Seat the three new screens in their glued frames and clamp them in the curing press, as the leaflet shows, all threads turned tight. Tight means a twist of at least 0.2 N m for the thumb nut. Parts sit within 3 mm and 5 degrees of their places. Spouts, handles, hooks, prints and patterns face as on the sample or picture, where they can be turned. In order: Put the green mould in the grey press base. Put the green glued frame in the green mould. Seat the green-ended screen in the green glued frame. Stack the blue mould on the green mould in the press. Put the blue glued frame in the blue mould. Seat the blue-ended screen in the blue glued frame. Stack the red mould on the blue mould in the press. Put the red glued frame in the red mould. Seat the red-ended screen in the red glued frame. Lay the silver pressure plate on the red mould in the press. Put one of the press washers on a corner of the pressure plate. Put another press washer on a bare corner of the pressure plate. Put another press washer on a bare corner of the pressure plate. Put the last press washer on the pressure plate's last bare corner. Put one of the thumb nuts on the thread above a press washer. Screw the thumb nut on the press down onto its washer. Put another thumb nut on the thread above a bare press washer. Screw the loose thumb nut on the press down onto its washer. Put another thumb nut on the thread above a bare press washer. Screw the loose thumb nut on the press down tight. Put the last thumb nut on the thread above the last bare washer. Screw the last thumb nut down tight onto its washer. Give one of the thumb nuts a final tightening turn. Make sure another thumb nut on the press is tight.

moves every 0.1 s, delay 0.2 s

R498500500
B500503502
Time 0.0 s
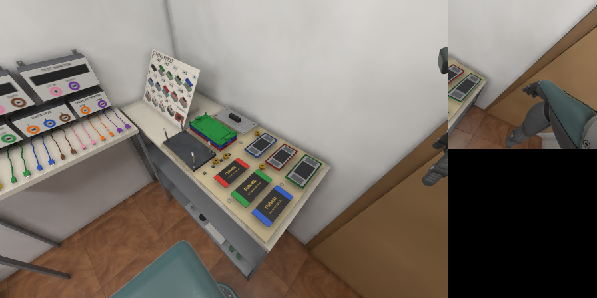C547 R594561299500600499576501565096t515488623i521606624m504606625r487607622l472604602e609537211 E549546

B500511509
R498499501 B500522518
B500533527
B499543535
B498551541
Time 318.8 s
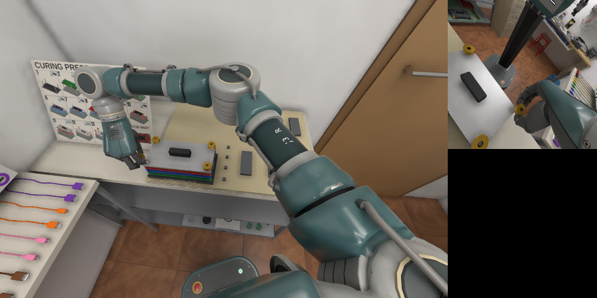C554 R436612325498599513522513403019t515529624i524563625m506564625r490543556l478541551e505555323 E483553

R505502498504500502500
R505503499504500502500
R503503499503500502500
R502503498
R500503499
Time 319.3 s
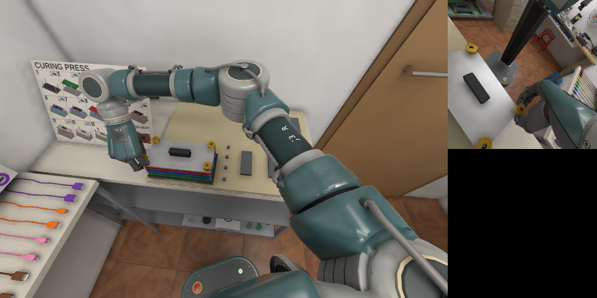C554 R438613325495598519522520404019t515529624i524563625m506564625r490543556l478541551e510555325 E483553

R500502500
R499501501498500499500
R499500502495500499500
R499500502491500498500
R499501502488500497500
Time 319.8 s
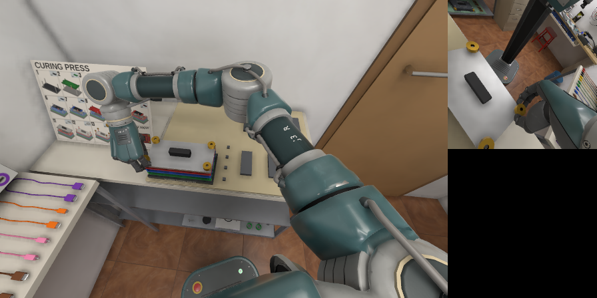C554 R438615325495598518522519404019t515529624i524563625m506564625r490543556l478541551e510556325 E483553

R499502501489500497500
R500504500493500498500
R500504499496500499500
R500502499
R500499499502500500500
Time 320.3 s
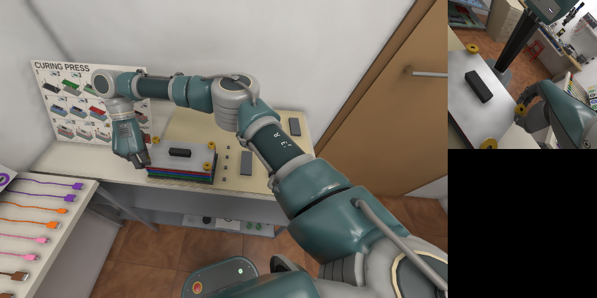C554 R438616326498600501522501402019t515529624i524562625m506564625r490543556l478541551e505560323 E483553

hold
hold
R500500499
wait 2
R499500499500525499500
R499500499499549499500t501513496i498493498m500494498e541506514
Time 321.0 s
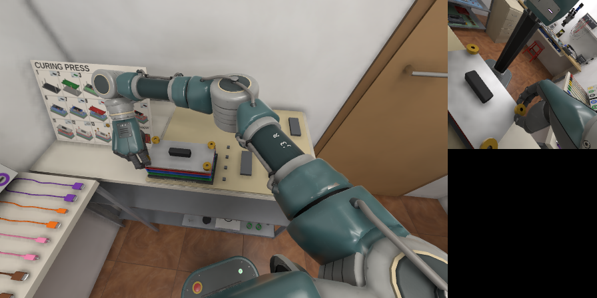C554 R438615326498600501522502402019t515529624i524562625m506564625r490543556l478541551e505560323 E483553

R500500500499558500500m500495498
R501500499499558501500t500512497i498493499e558501512
R501500499500557501500
R500500499500554501500t501511497e545482505
R500500498500547502500t502510498
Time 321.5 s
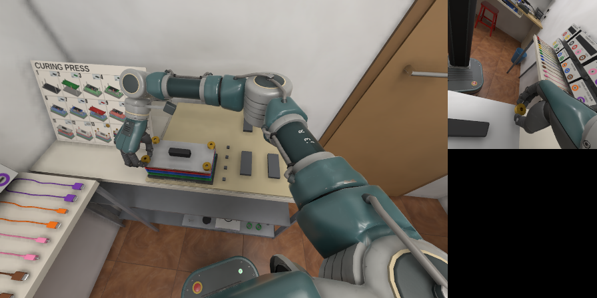C554 R438616326501600501446501416019t515530624i523563625m506564625r490543556l478541551e526562329 E483553

R500500498500538502500t502509498i499494498e520471500
R500500499500533501500t502508498m500495499
R500501499500532500500t502507498i499495498m500496499
R501501498500532500500e500481498
R500500498500531500500m500495498e501503500
